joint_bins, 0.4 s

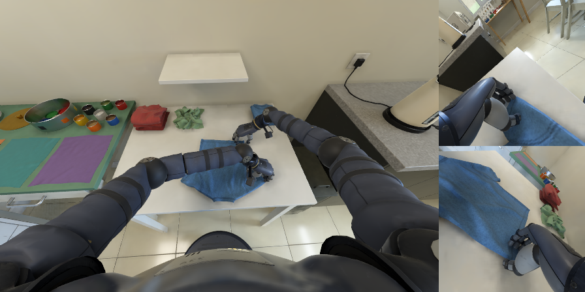R joints 61 27 -76 49 108 -61 -79, 611 -164 16, -1 0 -100, 9 100 0, 30, tips 15 24 125, 21 69 125, 4 69 125, -12 70 121, -27 73 109. L joints 54 -3 -87 73 67 -48 -22, 396 -214 16, 0 0 -100, 6 100 0, 33, tips 15 -22 124, 21 -70 126, 4 -71 125, -12 -71 122, -27 -74 109. Torso joints 729. Base. Camera 123 -5 652, 60 -4 -80, -7 -100 0

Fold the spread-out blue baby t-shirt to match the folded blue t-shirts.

131 128 121 127 134 130 128 56 128 133 127 128 124 128 128 124 128 128 124 128 128 124 128 128 129 128 129 128 128 128 68 128 125 129 128 133 128 128 131 129 128 133 128 128 132 128 127 128 128 128
